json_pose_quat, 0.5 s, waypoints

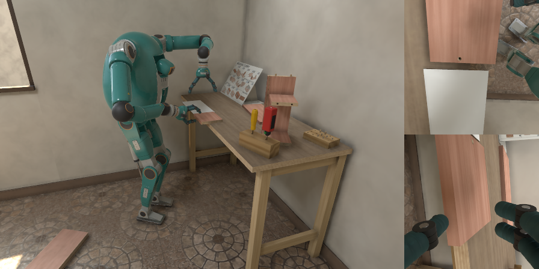R 336 -26 808, 62 69 -37, 37 15 92, 45, tips 0 -32 146, 12 31 147, -12 31 147. L 353 100 933, -1 0 -100, -87 -50 1, 126, tips 0 86 139, 12 -85 140, -12 -84 140. Base. Camera 647 -1424 1325, -17 90 -41, 98 19 1
{"right": {"position": [0.336, -0.026, 0.808], "rotation": [0.153, 0.362, 0.743, 0.542], "gripper": 0.045, "thumb": [0.000, -0.032, 0.146], "index": [0.012, 0.031, 0.147], "middle": [-0.012, 0.031, 0.147]}, "left": {"position": [0.353, 0.100, 0.933], "rotation": [0.003, 0.865, -0.502, -0.005], "gripper": 0.126, "thumb": [0.000, 0.086, 0.139], "index": [0.012, -0.085, 0.140], "middle": [-0.012, -0.084, 0.140]}, "base": [0.000, 0.000, 0.000]}

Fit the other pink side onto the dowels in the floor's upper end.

{"right": {"position": [0.313, -0.012, 0.782], "rotation": [0.237, 0.282, 0.721, 0.586]}, "left": {"position": [0.352, 0.101, 0.932], "thumb": [0.000, 0.086, 0.138], "index": [0.012, -0.084, 0.141]}}
